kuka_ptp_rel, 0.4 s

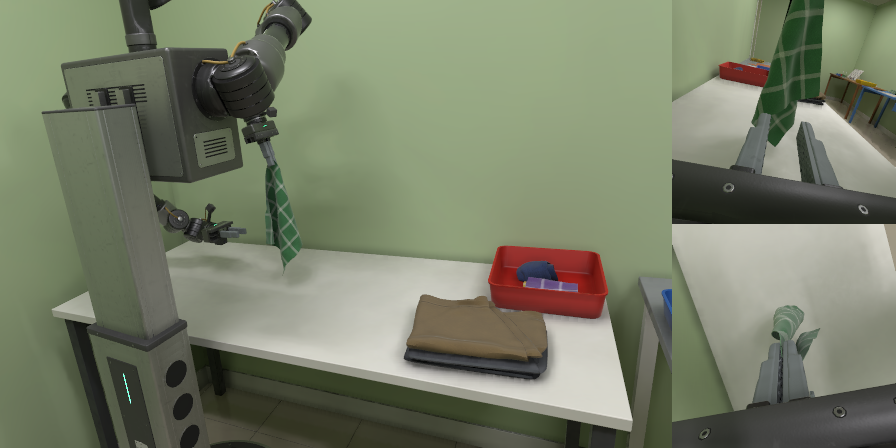R joints 118 -11 -116 105 -71 26 109, 420 -36 406, 0 -31 -95, -100 0 0, 2. L joints 37 39 -97 68 14 62 46, 420 139 159, 0 -100 5, -100 0 0, 28. Torso joints 927. Base. Camera -716 -918 636, 82 49 -30, 49 -87 -8

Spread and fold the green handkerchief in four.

R: GRIP(0.3)
